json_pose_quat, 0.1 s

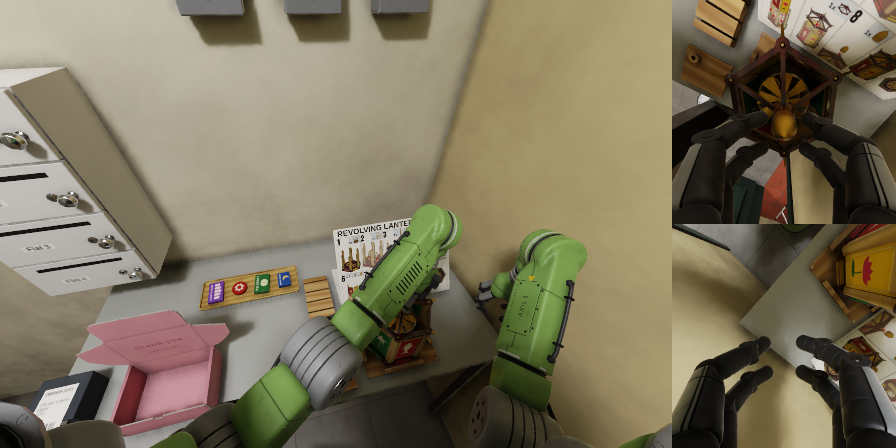R 461 -410 224, 12 -6 -99, 49 87 0, 26, tips 18 -21 147, 18 21 147, -18 20 146, -18 -21 146. L 470 -184 248, 0 0 -100, 66 -75 0, 34, tips 19 25 147, 18 -25 147, -18 -25 147, -18 25 147. Base. Camera 117 -1 824, 74 2 -67, 2 -100 0
{"right": {"position": [0.461, -0.410, 0.224], "rotation": [0.066, 0.251, 0.966, -0.016], "gripper": 0.026, "thumb": [0.018, -0.021, 0.147], "index": [0.018, 0.021, 0.147], "middle": [-0.018, 0.020, 0.146], "ring": [-0.018, -0.021, 0.146]}, "left": {"position": [0.470, -0.184, 0.248], "rotation": [0.002, 0.935, 0.356, -0.001], "gripper": 0.034, "thumb": [0.019, 0.025, 0.147], "index": [0.018, -0.025, 0.147], "middle": [-0.018, -0.025, 0.147], "ring": [-0.018, 0.025, 0.147]}, "base": [0.000, 0.000, 0.000]}

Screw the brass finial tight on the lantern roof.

{"right": {"index": [0.018, 0.020, 0.147], "ring": [-0.018, -0.020, 0.146]}, "left": {"position": [0.473, -0.192, 0.248], "rotation": [0.001, 0.835, 0.550, 0.000], "gripper": 0.035, "ring": [-0.018, 0.026, 0.146]}}
